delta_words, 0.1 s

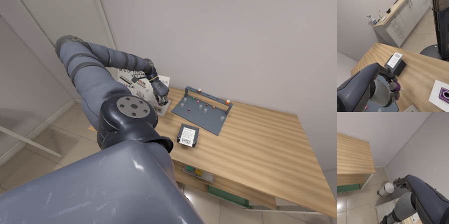R 468 199 -326, 0 100 0, 89 0 46, 96, tips 15 -12 123, 21 106 124, 4 106 125, -13 107 122, -28 104 102. L -49 514 496, 0 100 0, -73 1 69, 20, tips 15 -29 124, 24 -64 125, 6 -64 125, -10 -43 56, -22 -42 51. Base. Head 63 51. Camera 725, 0 77 63, 100 0 0

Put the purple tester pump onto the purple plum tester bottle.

R right 0 L left 32 near 10 ccw 19 close 15t503479493i498512496m500509497r500500500l501501501 B500500500 E499500
